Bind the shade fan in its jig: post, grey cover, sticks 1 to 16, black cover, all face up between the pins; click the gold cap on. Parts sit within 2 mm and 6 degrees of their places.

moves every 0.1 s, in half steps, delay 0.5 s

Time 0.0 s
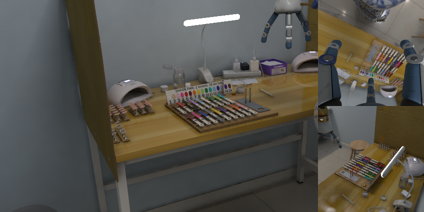C519 R601551546500600501404500473142t500418647i571541647m429541647e650463487

hold
B499503500
B498509500
B496518500
B495527499
B493534499
B492539499
B492542500
B492543499
B492541499
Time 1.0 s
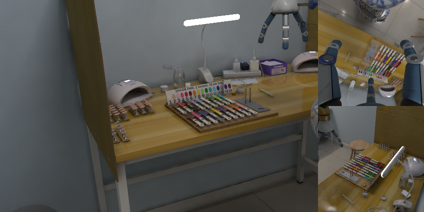C519 R595551543500600501404500473142t500418647i571541647m429541647e644463484

B492537499
B494530500
B496522500
B497513500
hold
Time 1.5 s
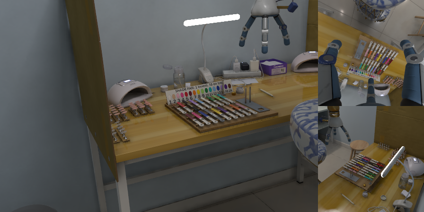C519 R575552534500600501404500473142t500418647i571541647m429541647e624463474

hold
hold
hold
hold
hold
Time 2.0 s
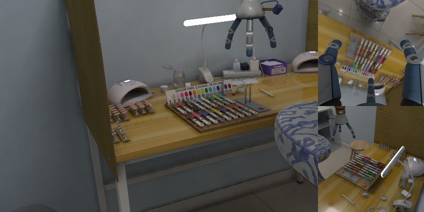C519 R566551529500600501404500473142t500418647i571541647m429541647e615463469

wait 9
R498500521500494500500t500502500i499499500m501499500
R494502543500488500500t500507500i494497500m506497500
R490504563500484500500t500512500i490494500m510494500
R490504570500484500500t500511500i490495500m510495500
R488504573500484500500t500509500i491495500m509495500
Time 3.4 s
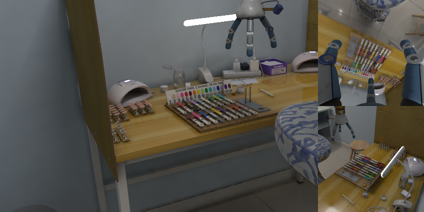C519 R566551529500600501404500473142t500418647i571541647m429541647e615463469

R489506576500486500500t500506500i491495500m509495500
R489506576502486501500t500505500i491494500m509494500
R490506574502484501500t500505500i491495500m509495500
R488508573502484501500t500506500i491495500m509495500
R488512573502486501500t500507500i491495500m509495500
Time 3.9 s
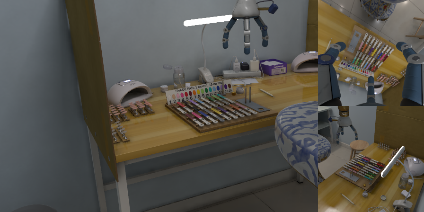C519 R565552542500600500408500462123t500430647i560535647m440535647e609464482

R488516573502486501500t500508500i490494500m509494500
R491518572502484501500t500508499i490494497m510494497
R491524572502484501500t500508499i490494493m510494493
R490530568502486501500t500508500i490494489m510494490
R491538561500486500500t500509499i489494488m511494488
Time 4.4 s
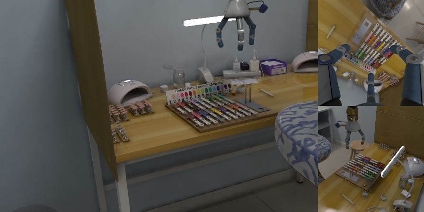C519 R562554562500600500414500449098t500439647i547528647m453528647e603470498

R491546555500484500500t500512494i490494492m510494492
R493556547502484501500t500512490i491495496m509495495
R495564537502484501500t500512488i493496499m507496499
R495570526502486501500t500511491m505497499
R497570518502486501500t500509496
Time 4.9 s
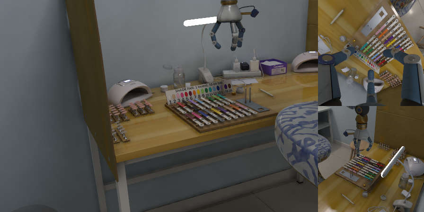C519 R559560581500600500421500438065t500452646i532518639m468518639e598480514

R499562508502484501500t500506499
R501548503502486501500t500505500
R500528500500492500500t500495502i498499499m502499499
Rt500502500i499500500m501500500
Rt500503499m500500501
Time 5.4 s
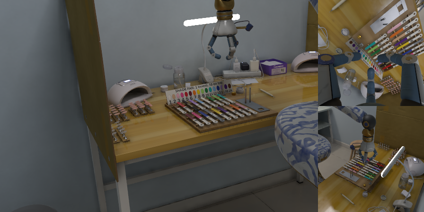C519 R557576591500600500431500428036t500470633i521512633m479512633e595490524

Ri501500500
Rm499500500
hold
hold
hold
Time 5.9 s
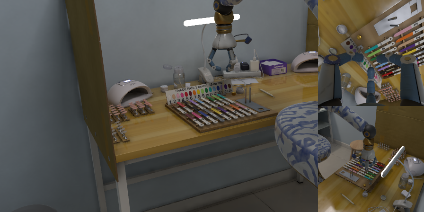C519 R557585592501600500437500422031t500473634i519511633m481511632e594493526

hold
R499508528t500502500i498499500m502499500
R497522553t500505500i496498500m504498500
R495554557i496498500m504498500
R494578543502500501500t500504500i496498500m504498500
R499578523t500503500i496498500m504498500
R501564509t500500499i497499499m502499499
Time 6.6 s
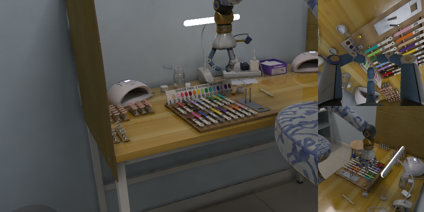C519 R557585593500600500437500423029t500478632i520511633m480511632e594494528

R502534501t500501500i498499500m502499500
Rt500500499i498499499m502499499
Rt500503498i495497497m505497497
Rt500504500i498498500m503498500
Ri497498501m503498501
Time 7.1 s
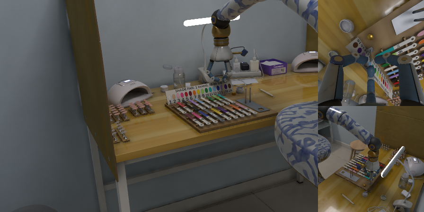C519 R556602603500600500437500422017t500483632i514508632m486508632e591508537

Rt500503502i498499502m502499502
Rt500504501i497498501m503498501
Rt500504500i496498500m504498500
Rt500505500i496497500m504498500
Rt500499500i500500499m502499500
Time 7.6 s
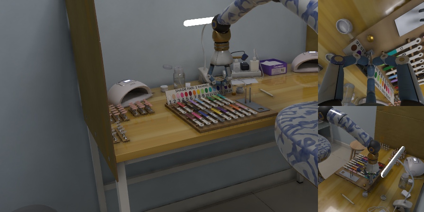C519 R556603603500600500437500422010t500486632i511506632m489506632e591509537

Rt500502498i496498497m503498497
Rt500505496i493496494m506496494
Rt500507496i492495494m507496494
Rt500505497i494496495m505497496
Ri495496496
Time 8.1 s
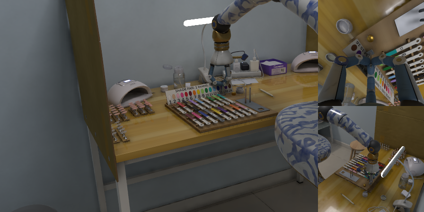C519 R556603603500600500437500422003t500490633i508505634m492504633e591509537

hold
hold
R500492500
R501482498
R506462487501498503500
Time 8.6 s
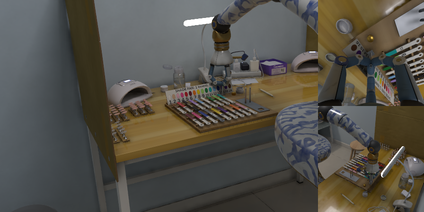C519 R556603603500600500437500422001t500491632i507505632m493504632e591509537

R514448473502498505500
R529438447502500505500
R541440424502500505500e537404435
R548450410500500504500e539404425
R553464403500500504500t500505497i493495495m506497496e541416424
R554478401500500504500t500506496i493494494m507496495e542428422
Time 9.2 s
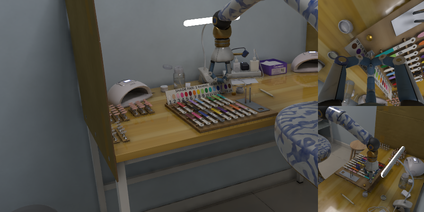C519 R557596600498600501438500422001t500491632i507505632m493504632e594502534

R555488397500500504500i492494494
R554502399500500504500
R554520401500500504500
R546544413500500504500
R536562431500500504500
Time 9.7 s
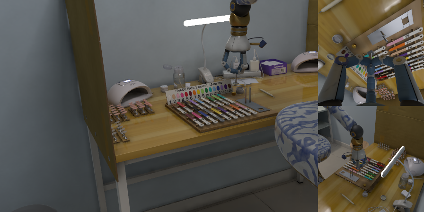C519 R570586578494600504437499422001t500491632i507505632m493504632e604479515

R523564458500500504500
R511552479500500504500
R505530493
Rt500504497i495495496m504498497
hold
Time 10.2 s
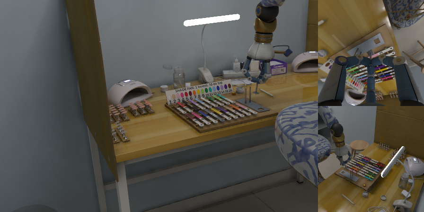C519 R582593555489599506437498422001t500491632i507504632m493504632e612471502

R500500500
hold
R503504499498504499500
R504508500498508499500
R504508502498508499500
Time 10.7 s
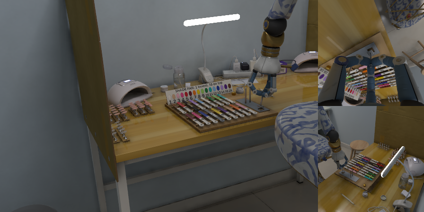C519 R583601552487599506438497422001t500490632i507504632m493504632e612473506

R500506500
R500502500
R503500499
hold
R503500497
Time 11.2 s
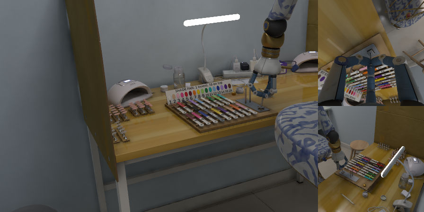C519 R584602552488599505434496425001t500490632i507504632m493504632e612473507

R503500499499500497500
R499500502498500495500
R494502504494500489500
R492504503493500486500
R492504503493500486500
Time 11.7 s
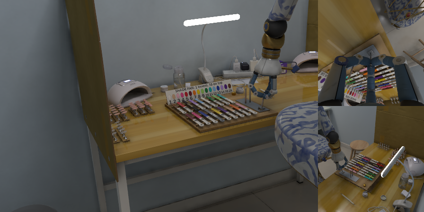C519 R584602552488599505434496425001t500490632i507504632m493504632e612473507

R494504504495500487500
Rt500505497i494495495m505496497
Rt500506496i493494494m506496496
R500502500i492494494m507496496
hold
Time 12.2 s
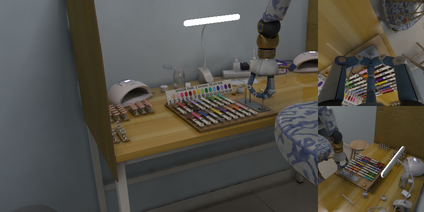C519 R583603553497600501434498425001t500491632i507504632m493504632e606475509

Rt500505497i494495495m505497497
Rt500502499i498498499m502499499
Rt500499500i501500500m499500500
Rt500498500i501501500m499501500
Rt500498500i502501500m498501500
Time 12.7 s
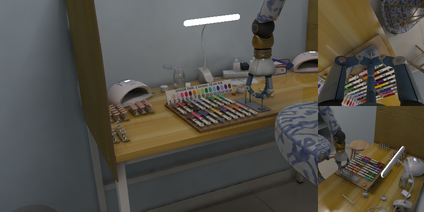C519 R583603553500600500434500425001t500491632i507504632m493504632e604476509

Rt500498500i502501500m498501500
Rt500494500i506503500m494503500
Rt500494500i506504500m493504500
Ri505503500
hold
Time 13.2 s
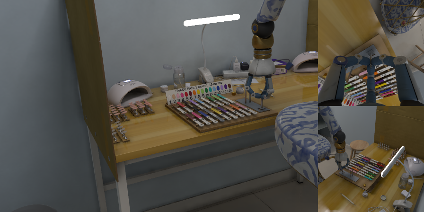C519 R583603553500600500434500425005t500489632i509505632m492504632e604476509

hold
hold
hold
R500474500
R494452498
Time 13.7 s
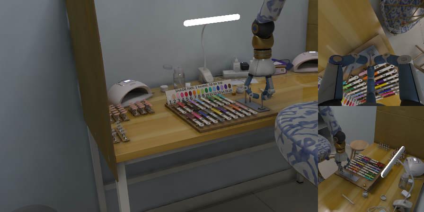C519 R583603553500600500434500425020t500482632i515509632m485508632e604476509

R468456488500510500500
R437476479500520500500
R412498471501526498500
R401514466501526498500
R398526465500526500500
R399532467500526500500e429526502
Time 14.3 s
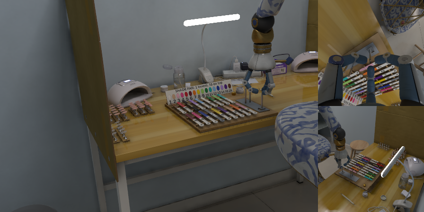C519 R580596552500600500432500427020t500482632i516509632m484509632e605473505

R402538469500528500500
R409542469502528501500
R428540475502526501500
R451532483502524501500
R475518492500516500500
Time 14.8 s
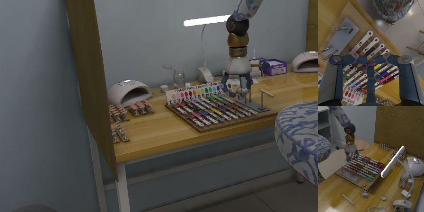C519 R555600544501600500417501445020t500482632i516509632m484509632e590477504

hold
hold
R502500501
hold
R499508502
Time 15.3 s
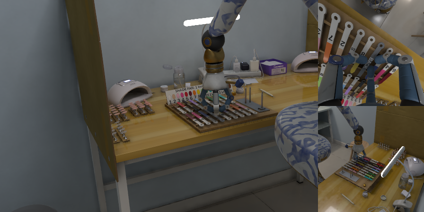C519 R539609538502600501407502464020t500482632i516509632m484509632e576484504

R497514501
R497514501
R499510502
R500506500
hold
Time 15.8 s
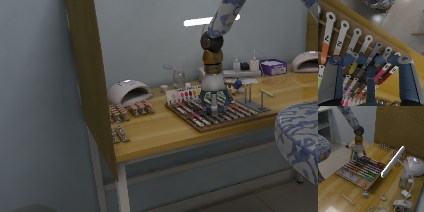C519 R538610538502600500407502464020t500482632i516509632m484509632e576484504

Rt500503500i498499500m501500501
Rt500505500i496498500m503499501
hold
Rt500499500i498499500m503498501
Ri501500500m503498501
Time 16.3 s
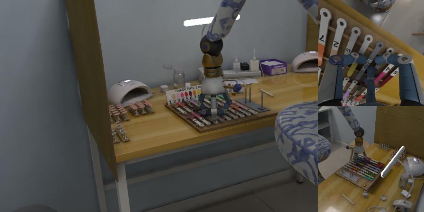C519 R538612538502600500407502464020t500482632i516509632m485508631e575486505

Rm503498501
Rm503498501
Rm503498501
Rm503498501
Rm503498501
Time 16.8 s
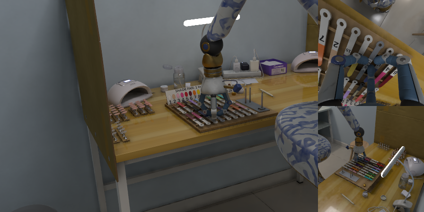C519 R538612538502600500407502464013t500484632i513508633m489506631e575486505

Rt500501500i499499499m499501500
Rt500502499i497498498m500500499
hold
hold
hold
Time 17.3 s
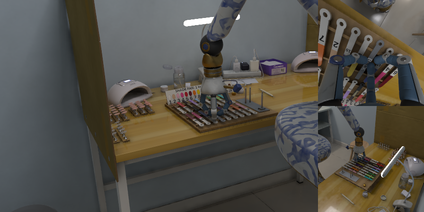C519 R538612538502600500407502464010t500483632i514508633m495503631e575486505

Rt500501500i500499500m498501501
Rt500499500i502500500m493504501
Rt500498501i504501501m490506502
Rm490506502
Rm492505502
Rm494504502
